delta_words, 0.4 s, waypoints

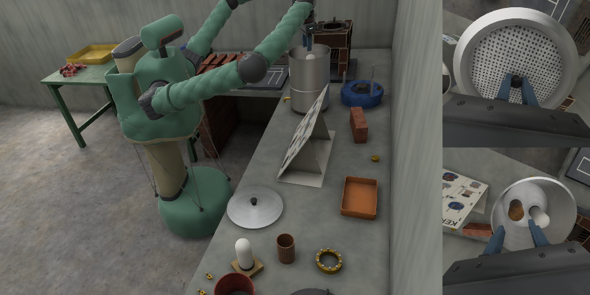R 325 628 1611, 1 100 2, -17 -1 99, 50. L 347 588 1963, 0 100 0, 27 0 96, 21. Camera 1002, -10 58 80, 99 17 0

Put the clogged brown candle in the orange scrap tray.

R down 107 away 1 tipnear 1 cw 20 tipleft 1 open 16 L up 1 close 21
